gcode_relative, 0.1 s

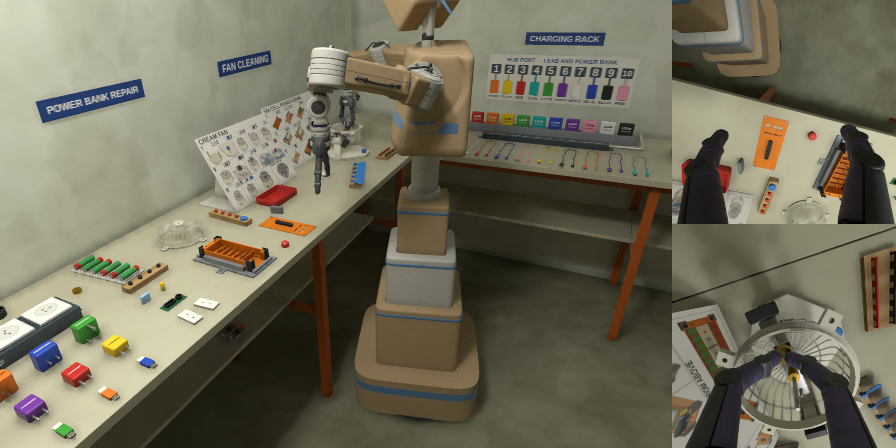R 387 -604 981, 0 0 -100, -81 59 0, 2, tips 0 -11 146, 0 8 146. L 314 277 1049, 1 0 -100, 0 100 0, 126, tips 0 75 146, 0 -74 147. Base. Camera -4 1596 1587, 19 -87 -46, -98 -19 -4

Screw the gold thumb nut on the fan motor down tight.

T1 G91 G1 X-0.2 Y0.3 Z0.5 A-0.1 B0.1 C-11.3 S6.4
